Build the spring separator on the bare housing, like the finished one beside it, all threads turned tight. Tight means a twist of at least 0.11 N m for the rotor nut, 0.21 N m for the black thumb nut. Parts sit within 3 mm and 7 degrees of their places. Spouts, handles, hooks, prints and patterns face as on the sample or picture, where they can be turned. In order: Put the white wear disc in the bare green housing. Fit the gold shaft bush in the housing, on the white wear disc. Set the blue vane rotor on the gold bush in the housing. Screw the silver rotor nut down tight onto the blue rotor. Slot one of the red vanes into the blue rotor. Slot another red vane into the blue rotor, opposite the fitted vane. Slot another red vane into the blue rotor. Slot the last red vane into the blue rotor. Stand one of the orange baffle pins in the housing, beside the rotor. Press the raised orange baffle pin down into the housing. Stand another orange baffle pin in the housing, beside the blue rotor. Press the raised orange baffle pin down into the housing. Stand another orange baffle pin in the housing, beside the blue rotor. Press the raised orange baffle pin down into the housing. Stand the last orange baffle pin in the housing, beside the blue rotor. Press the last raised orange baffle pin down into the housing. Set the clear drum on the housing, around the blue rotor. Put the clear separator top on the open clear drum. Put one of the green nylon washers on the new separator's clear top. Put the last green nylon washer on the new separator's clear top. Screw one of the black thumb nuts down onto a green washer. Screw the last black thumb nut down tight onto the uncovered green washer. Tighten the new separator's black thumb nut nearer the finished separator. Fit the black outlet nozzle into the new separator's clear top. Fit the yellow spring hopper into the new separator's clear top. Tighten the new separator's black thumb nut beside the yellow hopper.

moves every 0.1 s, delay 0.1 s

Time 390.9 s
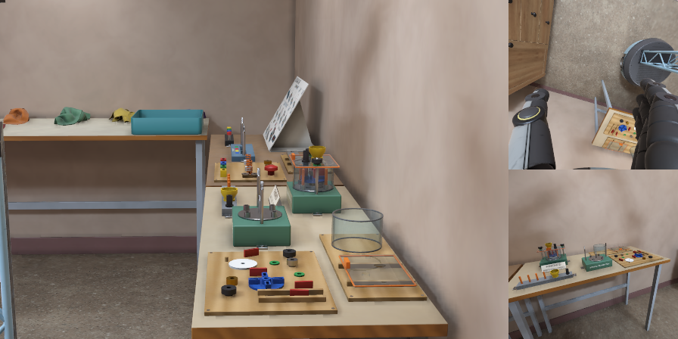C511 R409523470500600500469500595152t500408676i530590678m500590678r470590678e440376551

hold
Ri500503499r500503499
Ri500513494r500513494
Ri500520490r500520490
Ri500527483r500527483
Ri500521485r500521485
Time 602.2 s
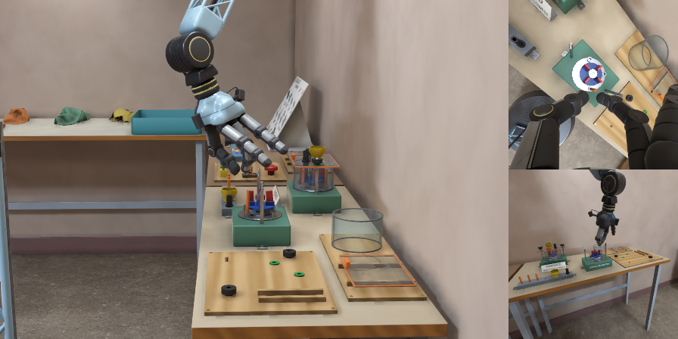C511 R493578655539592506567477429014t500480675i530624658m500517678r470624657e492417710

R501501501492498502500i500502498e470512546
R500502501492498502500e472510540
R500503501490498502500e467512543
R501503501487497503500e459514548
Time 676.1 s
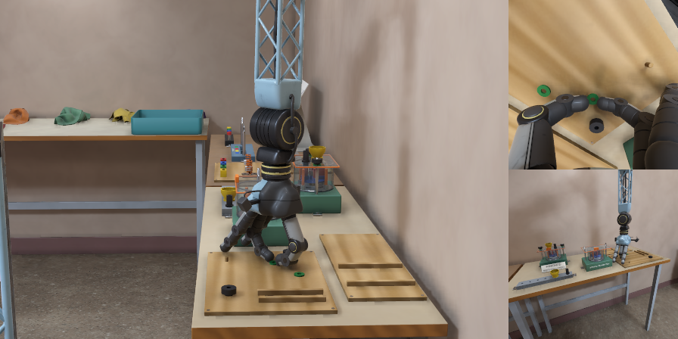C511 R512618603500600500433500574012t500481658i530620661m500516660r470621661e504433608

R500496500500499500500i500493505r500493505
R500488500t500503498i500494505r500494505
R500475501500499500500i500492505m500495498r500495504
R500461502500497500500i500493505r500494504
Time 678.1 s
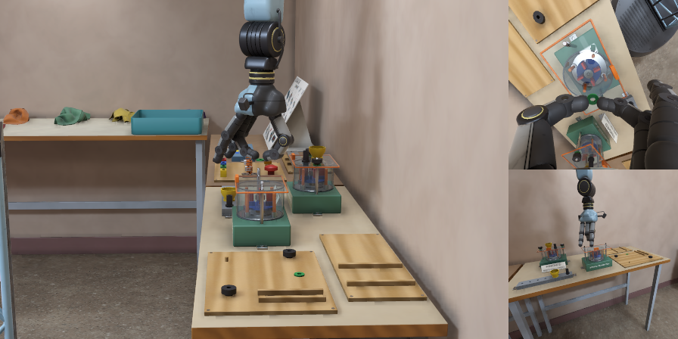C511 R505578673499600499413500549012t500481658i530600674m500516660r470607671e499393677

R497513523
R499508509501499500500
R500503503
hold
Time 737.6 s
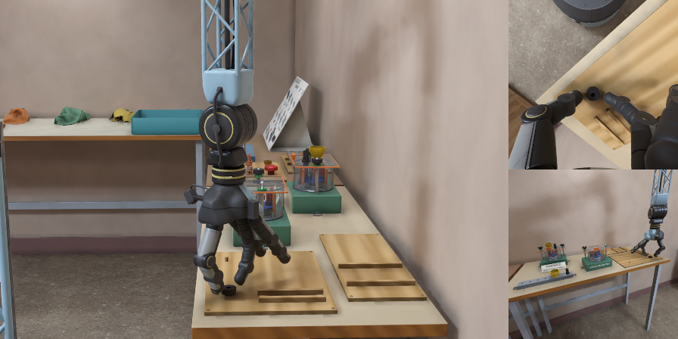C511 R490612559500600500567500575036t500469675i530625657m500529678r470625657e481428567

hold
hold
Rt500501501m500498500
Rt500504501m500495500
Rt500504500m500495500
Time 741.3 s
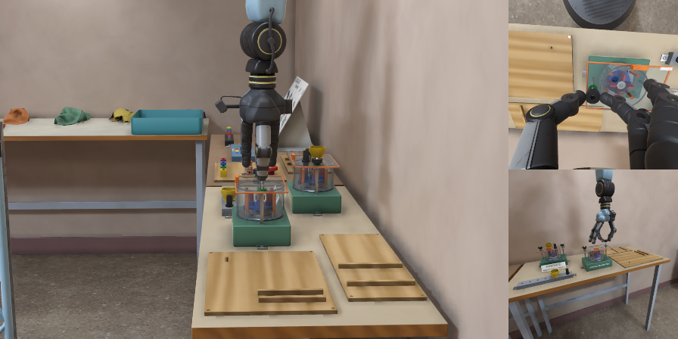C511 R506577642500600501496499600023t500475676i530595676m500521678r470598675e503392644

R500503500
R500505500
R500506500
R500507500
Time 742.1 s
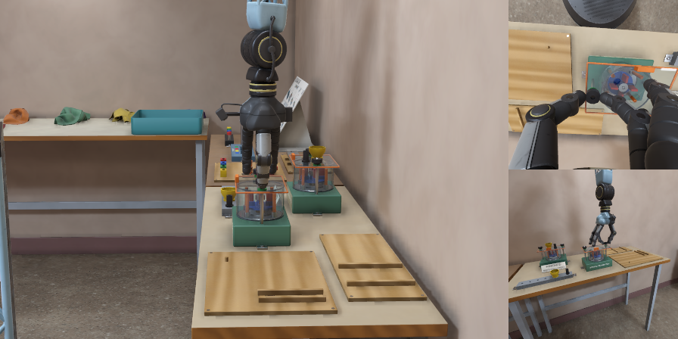C511 R506582642500600501496499600023t500475676i530595676m500521678r470598675e504396644

hold
hold
R499500500500508500500t500510497m500485495r500499500
R500500500500518500500t500511496m500484494
R500500500500533500500t500512496m500483494r500499500
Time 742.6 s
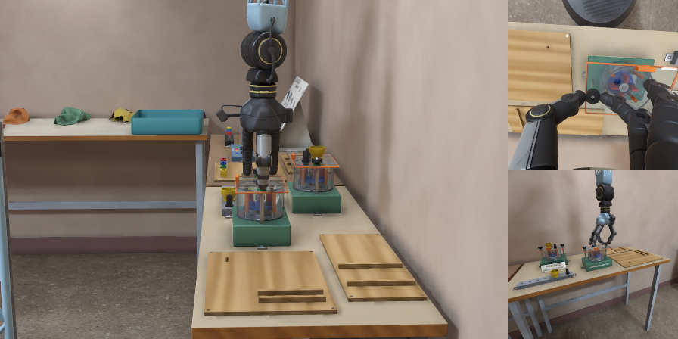C511 R506582642500600501503499600023t500475676i530595676m500521678r470597676e504396644

R500500500500547500500r500498501
R500500500500554500500
R500500500500555500500
R500500500500555499500
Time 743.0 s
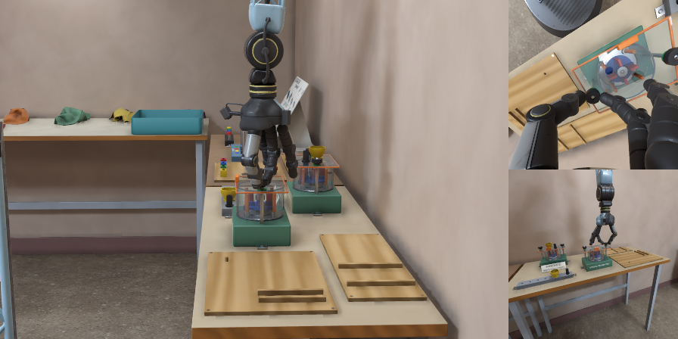C511 R506582641500600501565499576022t500475675i530595676m500521678r470595676e504396641

R501500500500555499500
R501500500500554500500
R501500500500554500500
R501500500500554500500
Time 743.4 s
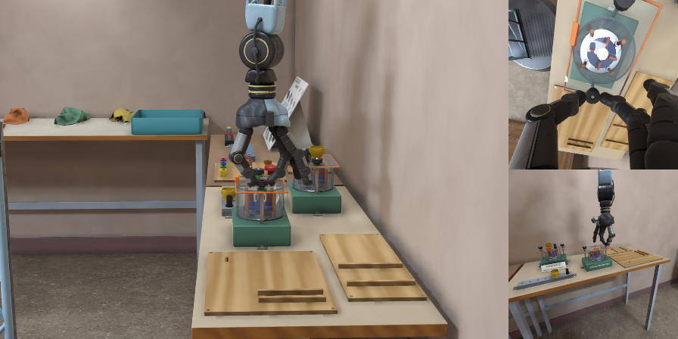C511 R506582641501600500600499507022t500475676i530595676m500521678r470595677e504396638

R501500500500555500500
R501500500500555500500
R501500500500554499500e498501480
R501500500500554499500
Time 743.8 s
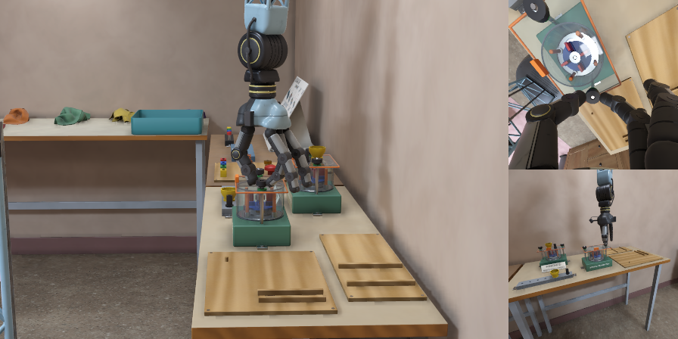C511 R506582641500600500574500433022t500475676i530595676m500521678r470595677e504397633

R500500499500555500500e497503472
R501500500500555500500
R501500500500554500500
R500500500500554499500
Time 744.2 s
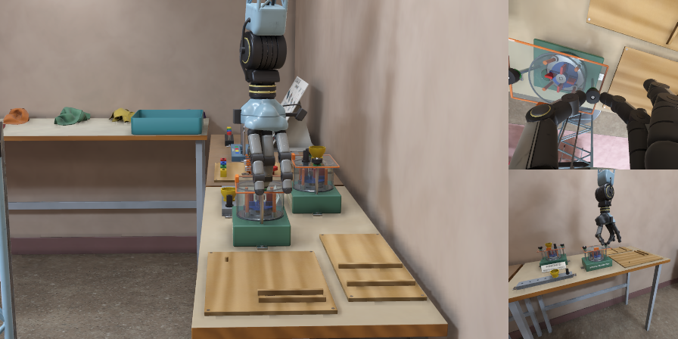C511 R506582642500600499504499400022t500476675i530595676m500521678r470595677e502399620

R500500500500554499500
R500500500500553499500
R500500500500550500500
R500500500500534500500
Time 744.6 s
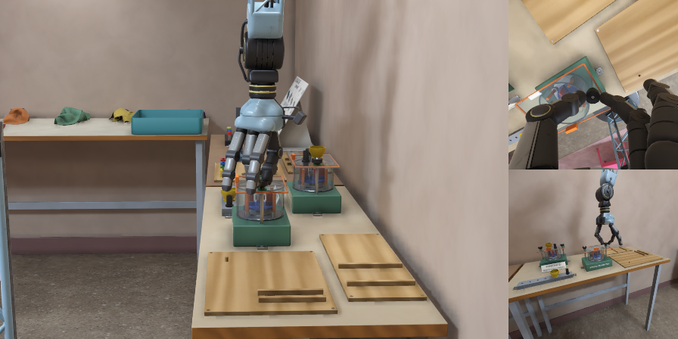C511 R506582642500600499433499426022t500475675i530595676m500521678r470595677e498404601

hold
hold
hold
Rt500507498m500490497
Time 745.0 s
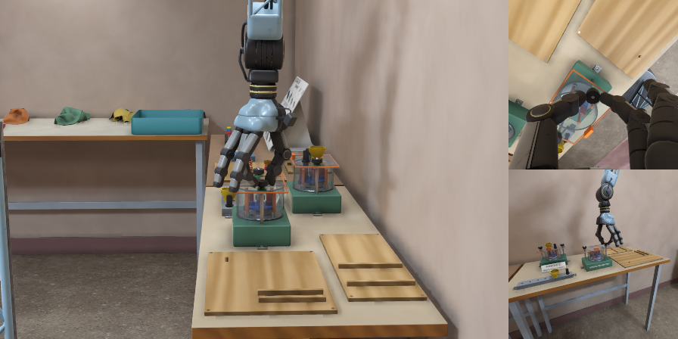C511 R506582642499600499419499441022t500476675i530595676m500521678r470595677e497405598

R500500500500498499500t500501500m500498500
R500500500500493499500t500499500m500501500
R500500500500488500500
R500499500500478500500t500499500
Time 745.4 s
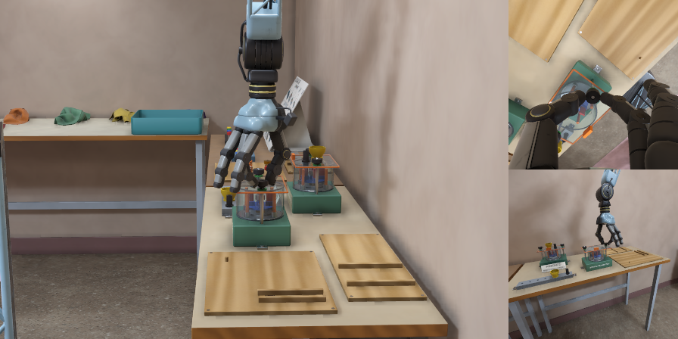C511 R506582642500600499423500436026t500474676i530595676m500523678r470595677e497405600

R500498500500466500500m500501500e506489524
R500498500500455500500t500496500m500504500
R500499499500448501500t500495500i500513493m500506500r500514493
R501499500500445501500t500496500i500517491r500519490
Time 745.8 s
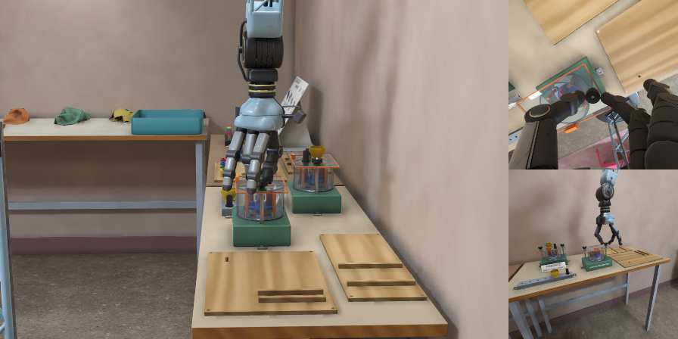C511 R506581641501600500466500406030t500472676i530595676m500525678r470595676e501400613

R501499500500444501500i500517490r500516490
R501499499500444500500i500515489r500512492
R501499499500444500500i500513490r500510492
R500500500500444500500r500510492
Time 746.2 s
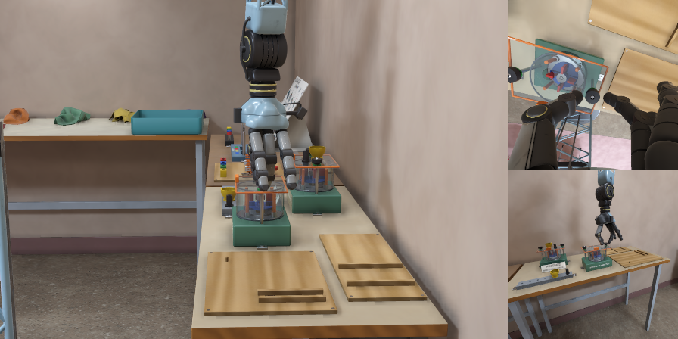C511 R507581641501600500545500411037t500469676i530617663m500529678r470616665e503396629

R500500501500445501500i500506496r500507494
R500500501500445501500
R500500500500444500500r500502498
R499500500500444500500
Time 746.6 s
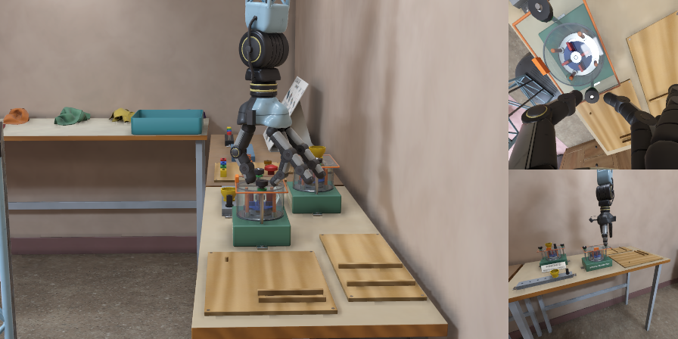C511 R507581642500600500596500472037t500469676i530625657m500529678r470624658e504396636

R500500501500445500500
R500500501500445500500
R500500500500445500500
R499500500500445500500
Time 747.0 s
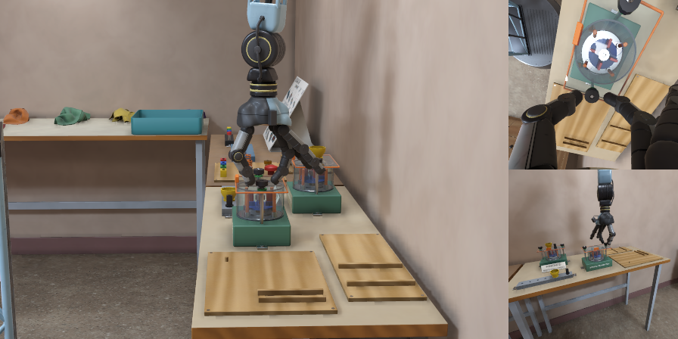C511 R507581642500600501586500550037t500469676i530625657m500529678r470625657e504396640

R499501500500445500500
R499502501500444500500
R499502500500446500500
R499501500500456500500
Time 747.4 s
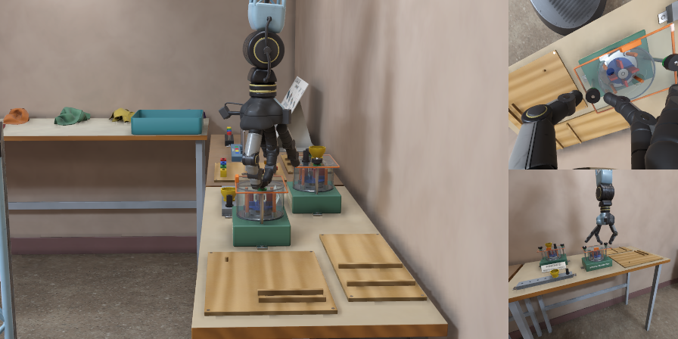C511 R506582642500600501523499597037t500469676i530625657m500529678r470625657e504396644

R499501500500469500500
R500500500500484500500
hold
hold
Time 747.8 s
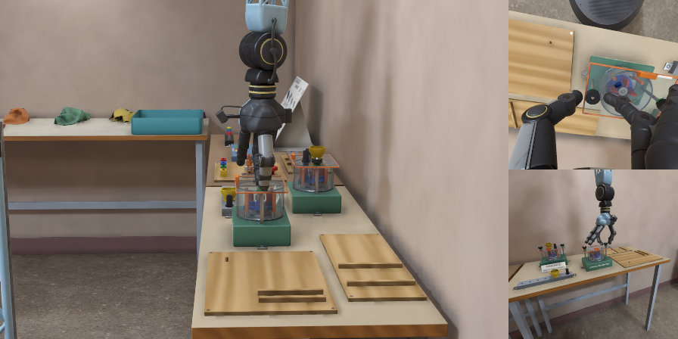C511 R506582642500600501484499599037t500469676i530625657m500529678r470625657e504396646

hold
Rt500502500m500498500
R500501500500501500500t500505500m500495500
Rt500505500m500495500
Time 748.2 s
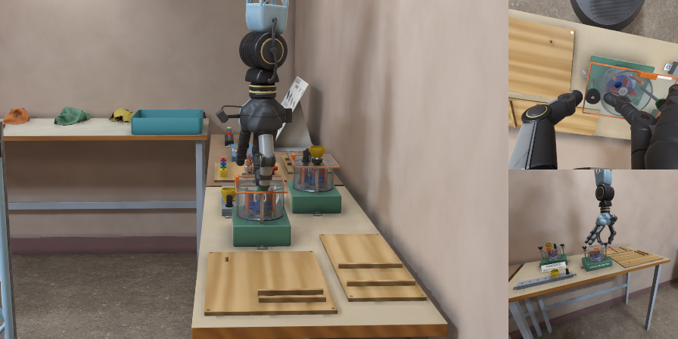C511 R506582642500600501485499599035t500470676i530625657m500528678r470625657e504397646

R500500500500501500500t500505500m500495500
R500500500500502500500t500505500m500495500
R500500500500504500500t500503499i500499501m500495499r500499501
R500501500500509500500t500507498i500496504m500490497r500494505
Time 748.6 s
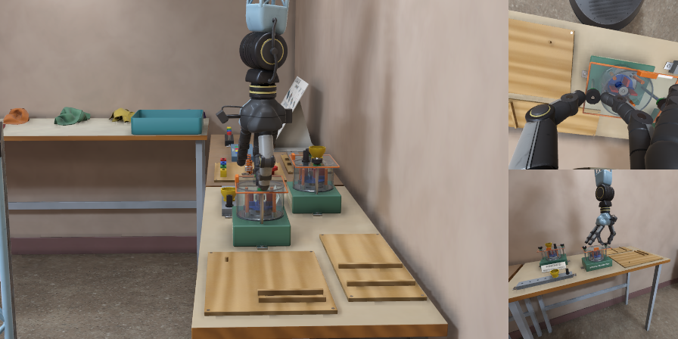C511 R506582642500600501487499599024t500475676i530625657m500522678r470625657e504397646

R500500500500515500500t500511496i500493506m500484494r500493506
R500500500500527500500t500511496i500492507m500484494r500492506
R500500500500538500500t500512496i500491507m500483494r500492506
R501500500500547500500i500493505r500492506
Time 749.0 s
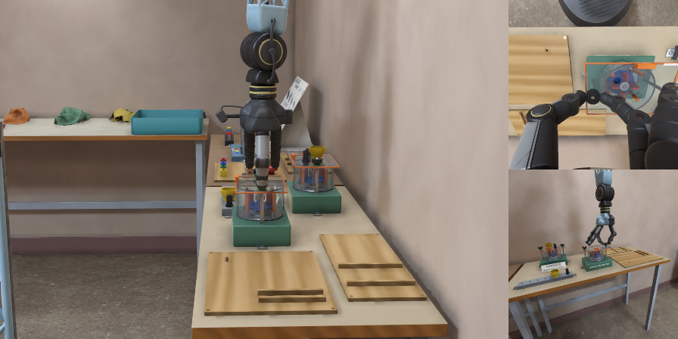C511 R506582642500600501517499599021t500476675i530616664m500520678r470617663e504397644

R501500500500552500500i500494504r500492505
R501500500500554500500i500495504r500492505
R501500500499554500500i500494504r500492505
R501500500499554500500r500492505
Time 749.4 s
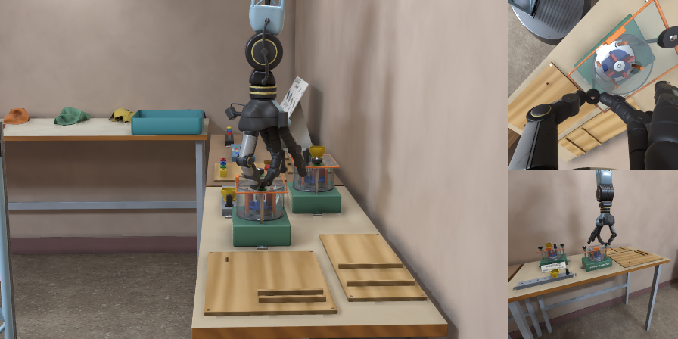C511 R506582641500600501580500561021t500476675i530609670m500520678r470607670e504397641

R501500500500555499500r500492504e499500485
R501500499500555499500
R501499499500556500500r500495502
R501500499500555500500
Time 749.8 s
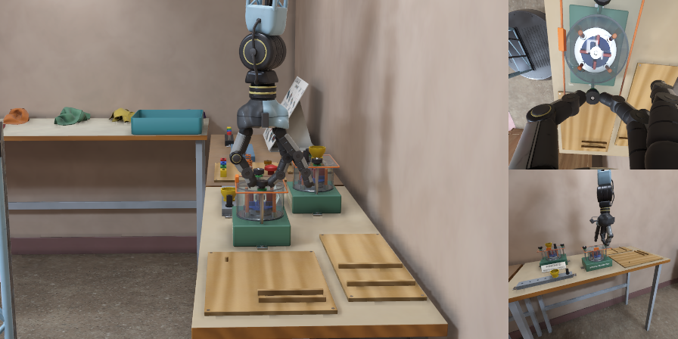C511 R506582641500600500599500486021t500476676i530605672m500520678r470598675e504397637

R501500500500554499500
R500500499500554499500
R500500499500554499500
R500500500500554500500e497503471
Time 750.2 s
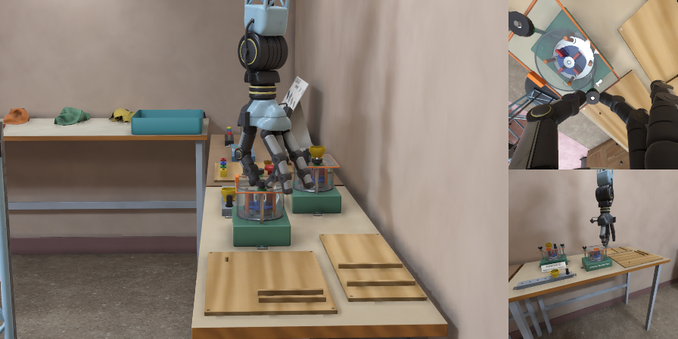C511 R506583641500600500559500420021t500476676i530605672m500520678r470596676e503398630

R500500500500554500500
R500500500500554500500
R500500500500554499500
R500500500500553499500
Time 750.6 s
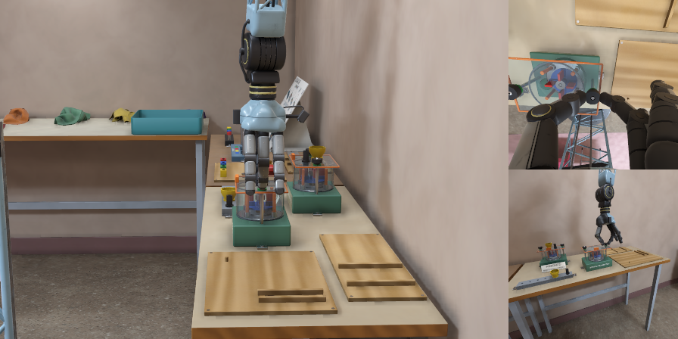C511 R506582641500600499485499401021t500476676i530605672m500520678r470596676e501401613

R499500500500552499500
R499500501500551500500
R500500501500550500500e487518459
R500500501500549499500
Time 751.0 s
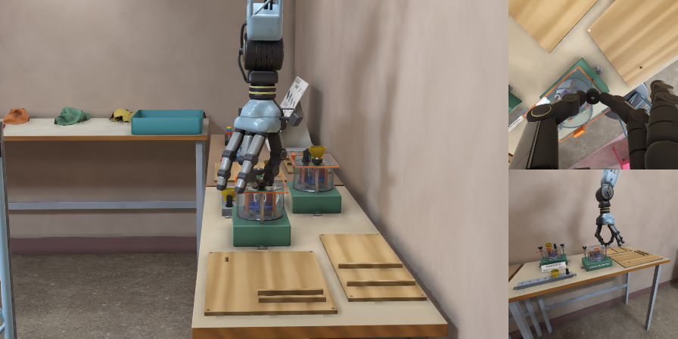C511 R506582642499600499421499439021t500476676i530605672m500520678r470596676e496407595

R499500501500548499500
R499500502500547499500
R500500502500547499500
R500500502500543499500e487518473
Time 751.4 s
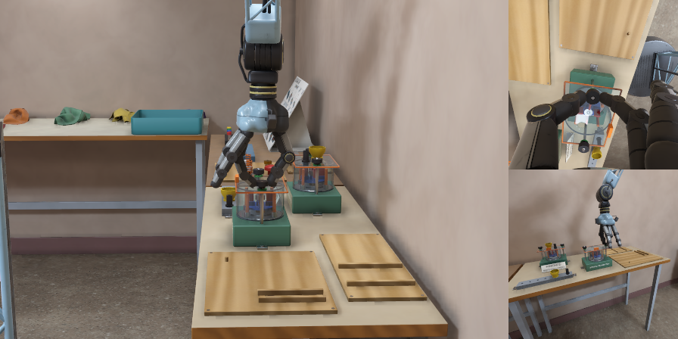C511 R506582642499600499400500504021t500476676i530605672m500520678r470596676e491415583

R499500502500526500500
R499500502501509500500
hold
hold
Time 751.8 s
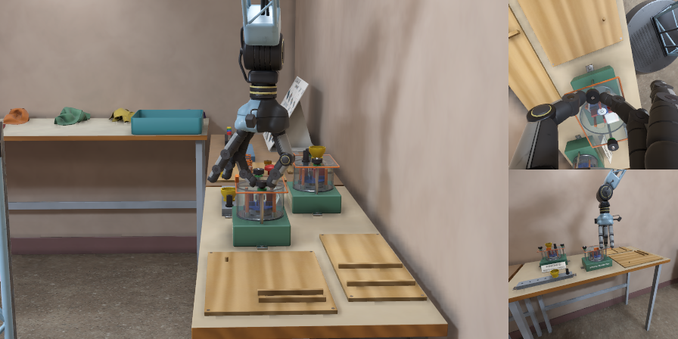C511 R506582642499600500407499536021t500476676i530605672m500520678r470596676e488418578

R499500501500498500500t500508498m500488496
R499500500500497500500t500502499m500497499
R499499500500493500500t500499500m500501500
R499499500500487500500
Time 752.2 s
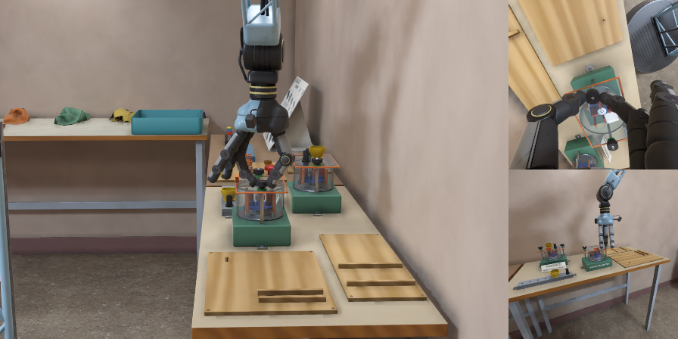C511 R506582642499600500406499534022t500475676i530605672m500521678r470596676e489417579

R499499500500477500500m500501500
R500498500500467500500t500499500m500501500
R500498499500459500500t500497500m500503500
R499498499500455500500t500494500i500507495m500507500r500511494
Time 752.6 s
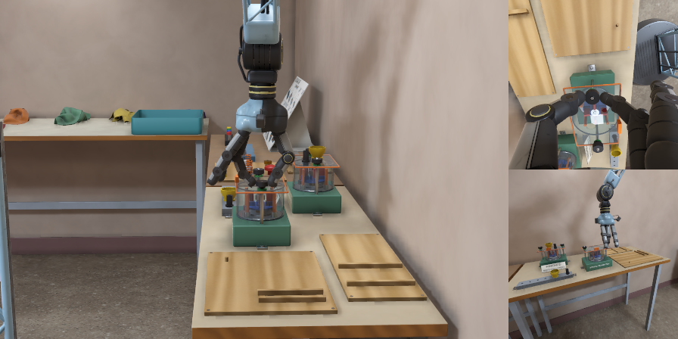C511 R506582641500600500400500497026t500473676i530605672m500523678r470596676e492412586

R500499499500453500500t500493500i500511493r500519489e511483528
R500499500500452501500t500496500i500515489r500520488
R501500499500451501500t500499500i500512491r500516489
R501500500500450500500t500501500i500509493r500511492
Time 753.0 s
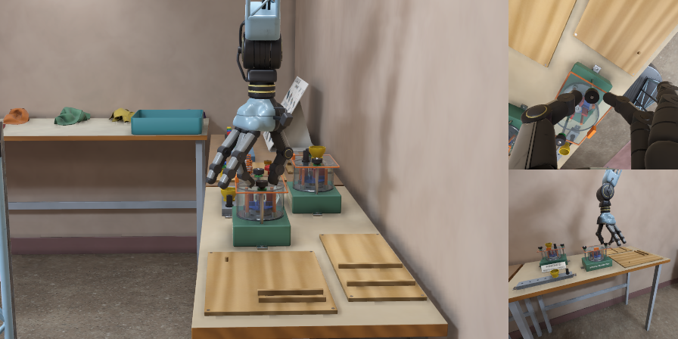C511 R506582641500600500425500434038t500467676i530618663m500529678r470615665e497404599

R501499499500449500500e510485539
R500499499500448501500i500503497r500504497
R500499500500447501500
R501500501500447500500
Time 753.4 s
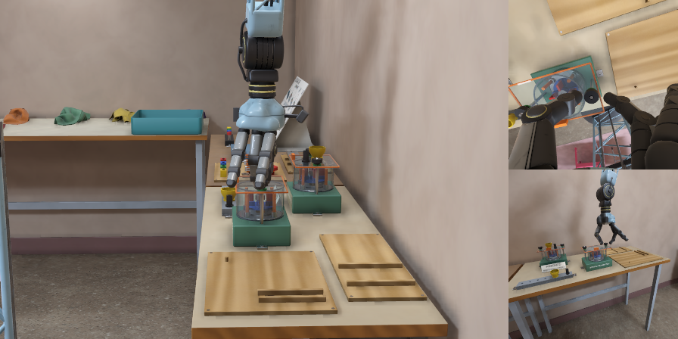C511 R506582641500600500490500401038t500468676i530624658m500529678r470624657e501399617

R500500500500447500500r500501499
R501499499500447500500
R501499500500447500500
R500500501499447500500r500502498
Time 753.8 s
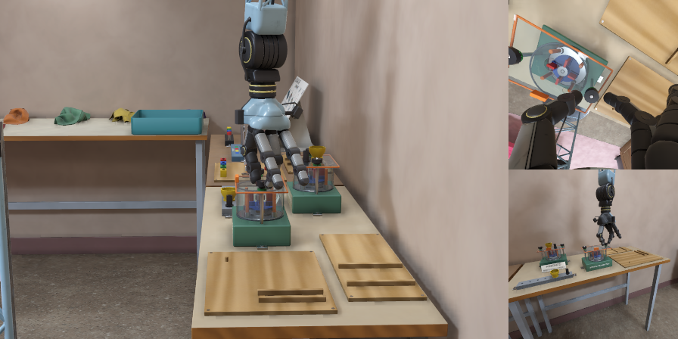C511 R507581641501600501563500422037t500468676i530624657m500529678r470623658e503396630

R500500501499447500500
R500500500500447500500
R500500501500447501500
R499500500500447501500
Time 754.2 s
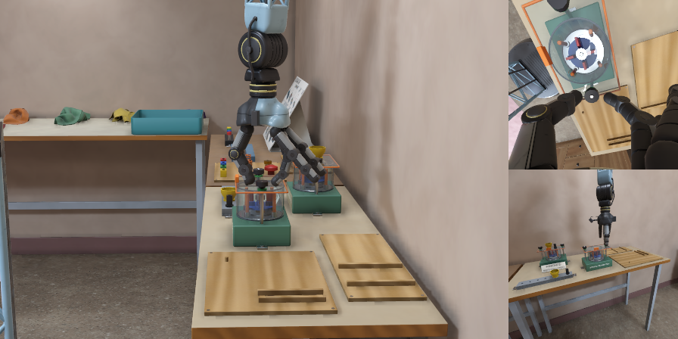C511 R507582641501600500599499488037t500468676i530624657m500529678r470623659e504396637

R500500501500447500500
R500500500500448500500
R499500500500448500500
R499500501500447500500
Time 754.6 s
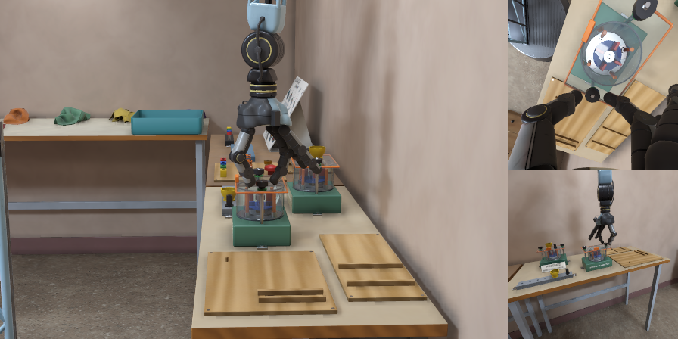C511 R506582641500600500579500561037t500468676i530624657m500529678r470623659e504396641

R499501501500447500500
R500502500500447500500
R500502500500452500500
R500501501500462500500
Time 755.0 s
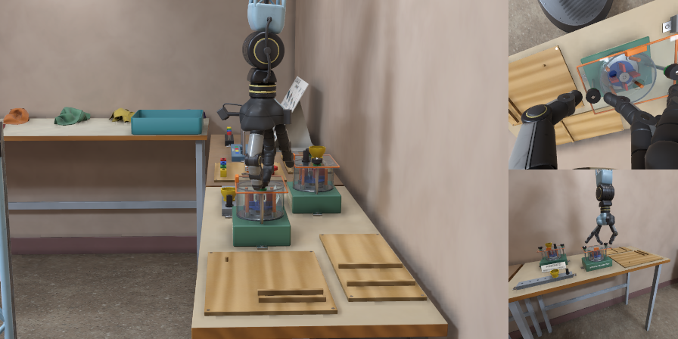C511 R506582641500600501514499599037t500468676i530624657m500529678r470623659e504397644

R499500501500476500500
R499500500500489500500
hold
hold
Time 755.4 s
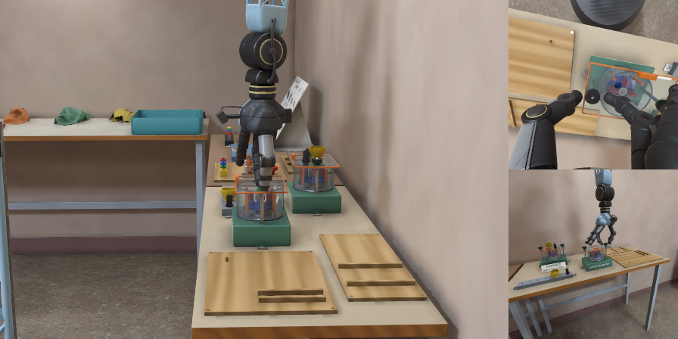C511 R506582642500600501483499599037t500468676i530624657m500529678r470623659e504397646

hold
Rt500504500m500497500r500502498
R501500500500501500500t500506500m500495500
Rt500506500m500495500
R500501500500502500500t500506500m500495500
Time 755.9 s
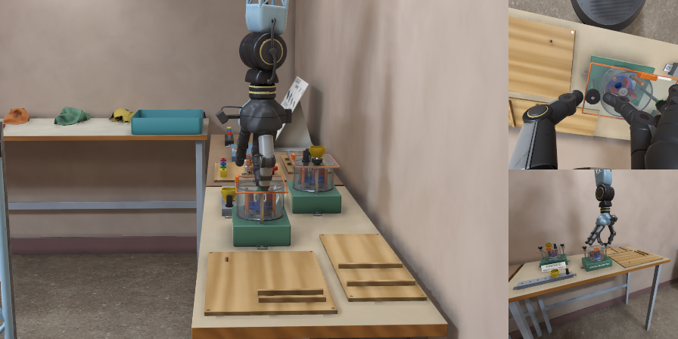C511 R506582642500600501484499599030t500472676i530624657m500526678r470622659e504397645

R500501500500502500500t500501500m500499500
R500500500500504500500t500504498i500498502m500495498r500502498
R500500500500508500500t500508497i500493506m500489496r500498501
R500500500500515500500t500512496i500493506m500483494r500495504
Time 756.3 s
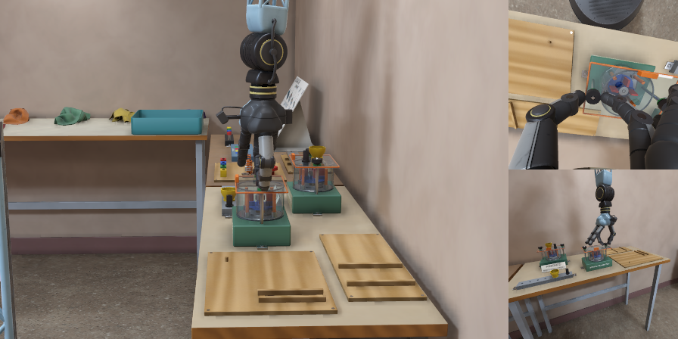C511 R506583642500600501489499599025t500475676i530624658m500523678r470621660e505397645

R500500500500527500500i500492506r500493506
R500500500500538500500t500512496i500492506r500495504
R500500500500547500500i500492506r500496503
R501500500500552500500i500492505r500496503
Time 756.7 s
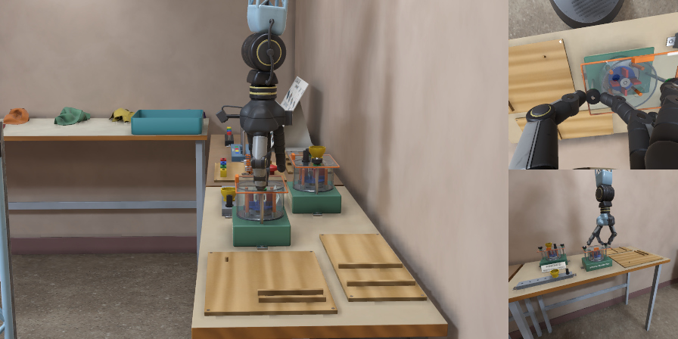C511 R506583641500600501531500595022t500476676i530613666m500521677r470612667e505397643

R501500500500554500500i500492505
R501500500500555500500i500492505r500498501
R501500500500555500500i500492505e500500489
R501500500500554500500
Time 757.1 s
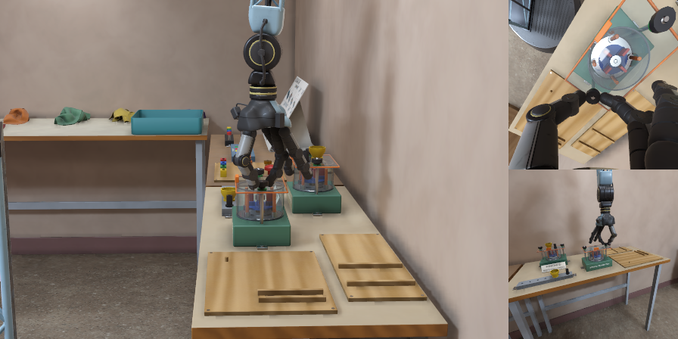C511 R506583641500600500590500544022t500476676i530604672m500521677r470608670e504397639

R501500499499554499500r500496502
R501499499499554499500
R501499499500554499500r500495503e498500483
R501500499500554500500r500495503e498501478
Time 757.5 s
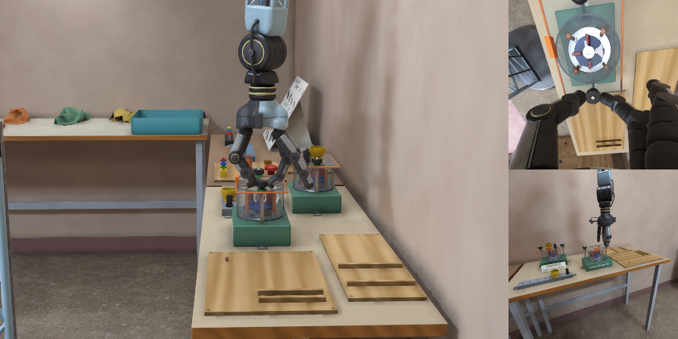C511 R506583641500600500595500467022t500476676i530599675m500521677r470605672e504397635

R501500499500555500500e498501479
R501500499500557499500
R501500499500556499500
R501500498500554499500
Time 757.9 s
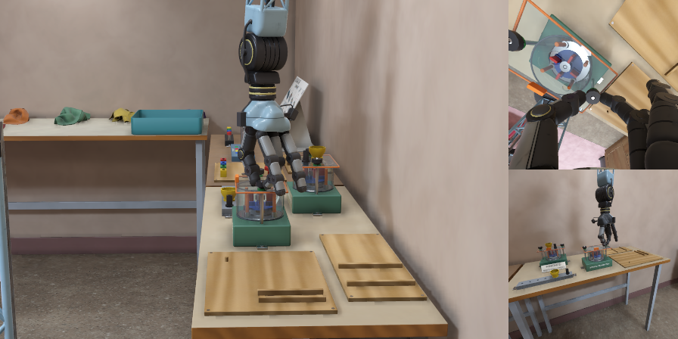C511 R506583641500600500543500410021t500476676i530599675m500521677r470601674e503399624

R501500499500554500500
R500500499500554500500
R500500499500554499500
R500500499500553499500
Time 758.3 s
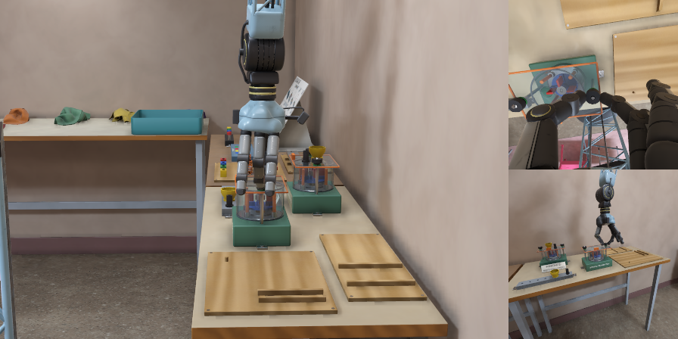C511 R506583642500600500466499406021t500476676i530599675m500520677r470600674e499403606

R500500499500551499500
R500500499500550500500
R500500499500549500500e485519461
R500500499500548499500
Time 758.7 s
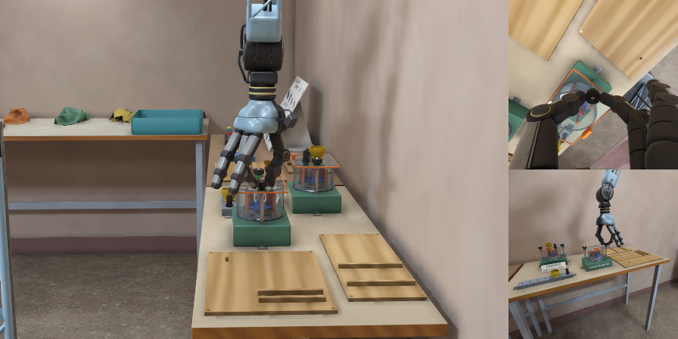C511 R506583642499600500411499454021t500476676i530599675m500520677r470600674e494410590

R499500499499547499500
R499500500499547499500
R500500501500543499500
R500500500500526500500
